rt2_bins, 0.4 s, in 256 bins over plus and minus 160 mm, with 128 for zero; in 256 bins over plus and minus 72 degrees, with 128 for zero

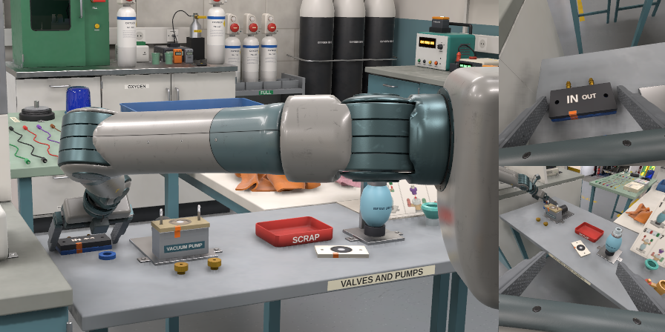R 535 -60 275, 44 74 -51, 85 -53 -3, 128. L 699 762 19, 67 33 -67, 44 -90 0, 126. Base. Camera -1016 413 568, 98 0 -22, 0 -100 2

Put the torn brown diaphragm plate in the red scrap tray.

0 128 128 128 128 128 128 0 128 128 186 128 128 128 4 128 128 128
